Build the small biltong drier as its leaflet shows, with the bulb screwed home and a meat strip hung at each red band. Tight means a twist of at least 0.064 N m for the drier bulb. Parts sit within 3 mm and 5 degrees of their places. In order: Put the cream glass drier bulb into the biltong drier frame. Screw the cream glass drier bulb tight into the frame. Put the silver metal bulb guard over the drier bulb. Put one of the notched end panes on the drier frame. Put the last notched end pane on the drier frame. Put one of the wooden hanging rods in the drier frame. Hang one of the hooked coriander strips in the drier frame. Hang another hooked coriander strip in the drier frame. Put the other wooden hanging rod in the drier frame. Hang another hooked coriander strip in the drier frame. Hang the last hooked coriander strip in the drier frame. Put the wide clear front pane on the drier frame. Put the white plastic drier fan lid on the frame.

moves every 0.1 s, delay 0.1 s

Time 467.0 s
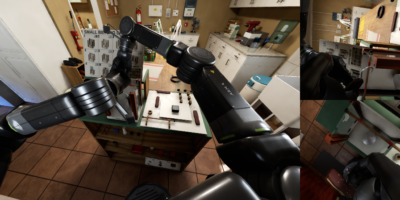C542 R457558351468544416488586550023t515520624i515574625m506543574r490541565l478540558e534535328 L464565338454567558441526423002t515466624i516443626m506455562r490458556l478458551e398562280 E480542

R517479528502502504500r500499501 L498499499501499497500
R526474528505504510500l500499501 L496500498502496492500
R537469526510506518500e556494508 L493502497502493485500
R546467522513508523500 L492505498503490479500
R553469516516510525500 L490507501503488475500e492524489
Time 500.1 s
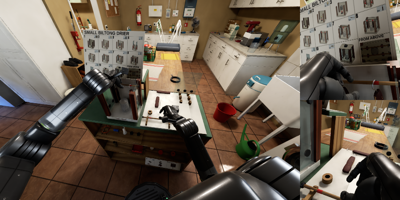C542 R516624350452580537514465593009t515529625i515565625m507543574r490540566l479539559e568635249 L458579372520590539527534410010t515471624i515435625m506456574r490460566l478461560e404575281 E480542

L510490516487521518500
L509495514488519516500
L506502510491514512500
L503507506494510508500
L501508501
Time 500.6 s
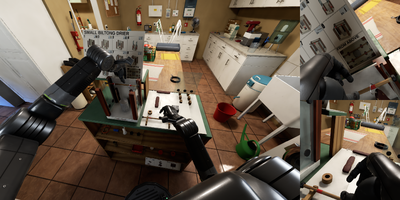C542 R516625350452580537514466593009t515529625i515565625m507543574r490540566l479539559e568635249 L462577378505598518493518402010t515471624i515435625m506456574r490460566l478461560e411563288 E480542

L499503499
hold
hold
hold
L502506498500501501500t500496500i500504500
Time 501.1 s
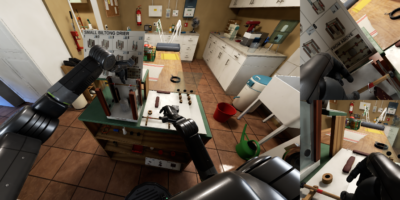C542 R516624350452580537514466593009t515529625i515565625m507543574r490540566l479539559e568635249 L462579379502599515488516402010t515471624i515435625m506456574r490460566l478461560e413563288 E480542

L505512497500503501500i501504499
L505516497t500499500i500502500
L502515498t500499500i500502500
L500514498t500496499i500505499m500500499r500500499l501500499
L501511498t500499500i500501500m500500501r500500501l501500500
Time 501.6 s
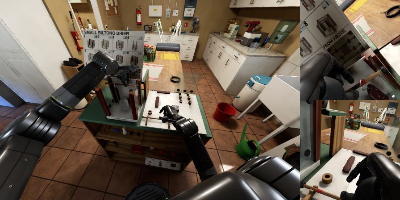C542 R516624350452580537514466593009t515529625i515565625m507543574r490540566l479539559e568635249 L463585378502599515486515402005t515468624i515439625m506456574r490460566l478461560e413566288 E480542

L504507498t501495499i501504499m500500499r500500499l500500499
L506503498t500501500i500499500m500500501r500500501l500500501
L507499497t500501501i500498501
L506498497i499497501
L505498498
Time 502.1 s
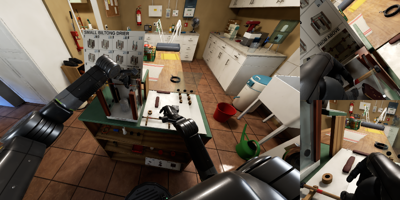C542 R516624350452580537514466593009t515529625i515565625m507543574r490540566l479539559e568635249 L466588377502599515486515402004t515467624i516440626m506456574r490460566l479461560e414568288 E480542

L503499498
hold
hold
hold
L498499499
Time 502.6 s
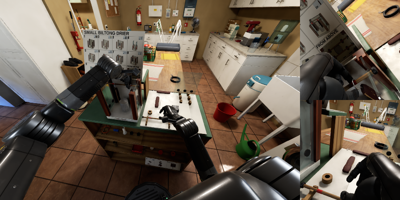C542 R516624350452580537514466593009t515529625i515565625m507543574r490540566l479539559e568635249 L467588377502599515486515402004t515467625i515439626m506456574r490460566l479461560e414568288 E480542

L496499500
L490499501
L484498501
L475498502
L468499504e484498493
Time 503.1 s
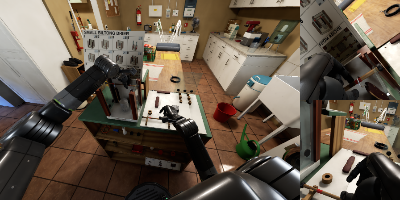C542 R516624350452580537514466593009t515529625i515565625m507543574r490540566l479539559e568635249 L463588378502599515486515402004t515467625i515439626m506456574r490460566l479461560e413568288 E480542

L464499505e483497492
L464498505
L471498503
L478499502
L486500501
